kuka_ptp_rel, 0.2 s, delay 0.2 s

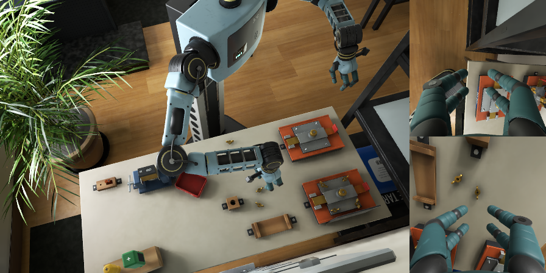R joints 37 60 -59 113 -121 80 71, 411 -240 92, 9 2 -100, -92 38 -7, 32, tips 19 -24 131, 19 24 131, -19 24 131, -19 -25 131. L joints 30 58 -39 126 -128 92 19, 431 248 182, 28 0 -96, 82 -51 24, 33, tips 19 25 131, 19 -24 131, -19 -24 131, -19 24 131. Torso joints 830. Base. Camera 483 -593 1138, -32 30 -90, 78 63 -7

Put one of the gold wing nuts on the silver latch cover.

R: PTP_REL {A1 -0.12, A2 -0.31, A3 -0.15, A4 -0.84, A5 0.02, A6 -0.30, A7 -0.56}
R: GRIP(32.6)
L: GRIP(33.0)
